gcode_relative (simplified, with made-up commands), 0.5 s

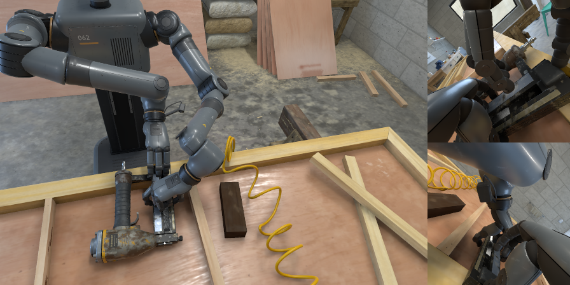R 557 113 836, 32 -10 -94, 94 -6 32, 51, tips 17 10 124, 26 77 124, 6 78 124, -15 78 121. L 649 101 775, 5 -11 -99, -9 99 -11, 33, tips 15 -14 113, 27 -82 117, 6 -45 64, -14 -42 57. Camera 1089 63 1512, -64 25 -72, 28 96 9

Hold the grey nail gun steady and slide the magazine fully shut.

T1 G91 G1 X-2.1 Y0.9 Z0.6 A0.1 B0.7 C0.2 S32.8
T1 M100 (thumb) 0.6 6.7 -0.9
T2 G91 G1 X2.8 Y0.6 Z-1.9 A0.1 B-0.2 C0.2 S18.0
